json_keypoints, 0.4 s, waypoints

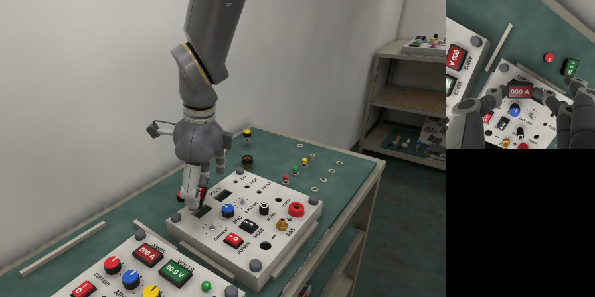R 588 152 109, 13 1 -99, 49 -87 5, 46, tips 0 -37 176, 30 95 176, 0 33 177, -30 94 176. Base. Camera 179 510 501, 60 -65 -48, -75 -66 -5
{"arm": {"points": [573.2, 150.8, 227.9, 572.0, 180.8, 107.1, 604.6, 123.4, 110.6], "thumb": [0.0, -36.9, 175.6], "index": [30.3, 94.8, 176.0], "middle": [0.0, 32.5, 177.5], "ring": [-30.3, 94.3, 175.9]}, "base": [0.0, 0.0, 0.000]}

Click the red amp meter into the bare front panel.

{"arm": {"points": [561.2, 160.8, 214.4, 577.0, 179.3, 94.1, 579.3, 127.8, 97.5], "thumb": [0.0, -22.5, 171.8], "index": [30.3, 94.7, 176.1], "middle": [0.0, 12.5, 172.0], "ring": [-30.3, 94.4, 175.8]}}
